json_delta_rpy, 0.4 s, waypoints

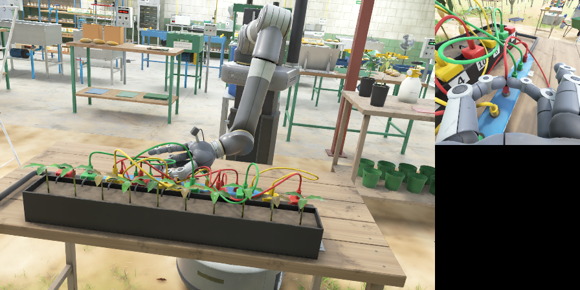R 711 -30 79, 66 -67 -34, -71 -70 -1, 0, tips 0 -16 159, 30 101 173, 0 8 161, -30 100 174. Base. Camera 1639 535 572, -87 -36 -34, -41 91 9

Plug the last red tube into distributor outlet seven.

{"arm": {"position": {"x": -7.0, "y": 5.0, "z": -6.2}, "rotation": {"roll": -0.2, "pitch": 0.5, "yaw": 0.1}, "thumb": {"thumb_x": 0.0, "thumb_y": 5.0, "thumb_z": -2.9}, "index": {"index_x": 0.0, "index_y": 8.7, "index_z": -4.8}, "middle": {"middle_x": 0.0, "middle_y": -6.1, "middle_z": -3.5}, "ring": {"ring_x": 0.0, "ring_y": 9.5, "ring_z": -5.2}}}
